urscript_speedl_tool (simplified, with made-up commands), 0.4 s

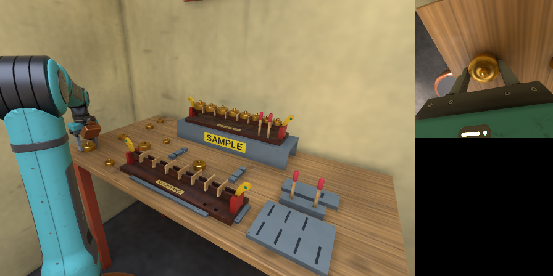R -551 458 920, 0 100 0, 57 0 82, 62. Base. Camera 479, 1 41 91, 100 -1 0

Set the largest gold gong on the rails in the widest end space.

speedl(in_tool([-0.029, 0.003, -0.093, 0.00, -0.02, 0.00]), a=5)
rq_move(134)
set_base([0.000, 0.000, 0.000])
